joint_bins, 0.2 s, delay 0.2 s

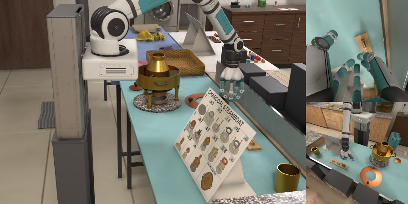R joints -26 60 81 -11 42 103, 616 233 152, 2 -13 -99, 35 -93 13, 66, tips 0 -84 146, 13 -4 146, 12 16 147, -12 16 146, -13 -5 147. Torso joints 860. Base. Camera 136 -1436 847, 6 92 -39, 100 -6 2

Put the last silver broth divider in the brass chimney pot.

130 139 118 127 128 135 107 128 128 128 128 128 128 128 128 128 128 128 128 128 128 128 128 128 128 128
